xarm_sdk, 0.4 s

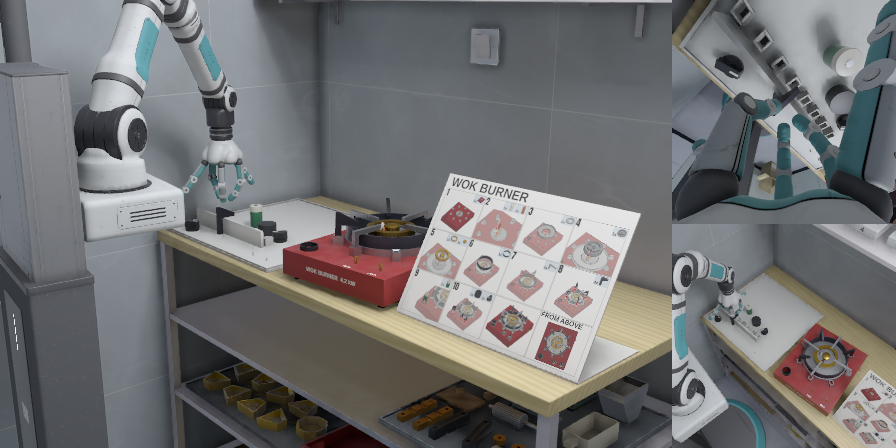R 444 309 112, 0 0 -100, 12 -99 0, 21, tips 0 -18 146, 113 -36 129, 11 15 147, -11 15 147, -109 -36 132. Base. Camera -443 -1584 626, 53 80 -28, 84 -55 -1
arm.set_servo_cartesian([444.2, 309.0, 111.5, 179.9, 0.2, 7.1])
arm.set_gripper_position(115)
arm.move_thumb(0.0, -18.5, 146.1)
arm.move_index(112.8, -36.2, 129.4)
arm.move_middle(11.3, 15.1, 147.1)
arm.move_ring(-11.2, 15.0, 147.0)
arm.move_little(-109.4, -35.5, 132.4)
base.move(0.0, 0.0, 0.0)

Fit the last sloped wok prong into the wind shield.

arm.set_servo_cartesian([443.9, 308.7, 102.6, 180.2, 0.1, 7.2])
arm.set_gripper_position(116)
arm.move_thumb(0.0, -18.3, 146.1)
arm.move_index(112.9, -36.1, 129.6)
arm.move_middle(11.4, 15.2, 147.1)
arm.move_ring(-11.3, 15.1, 146.9)
arm.move_little(-112.3, -36.4, 129.3)
base.move(-0.1, 0.0, 0.0)
